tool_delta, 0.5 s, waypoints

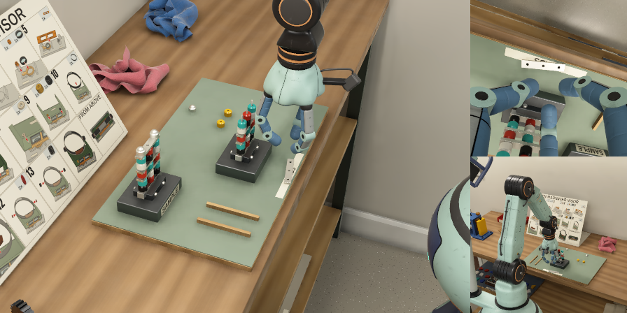R 117 723 966, 1 100 0, -54 0 -84, 25, tips 0 -20 146, 18 10 146, -18 11 146. Base. Camera 815, 2 62 78, 100 -4 0

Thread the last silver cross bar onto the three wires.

R493485506500500612501t500500500i500500500m499500500 B500500500
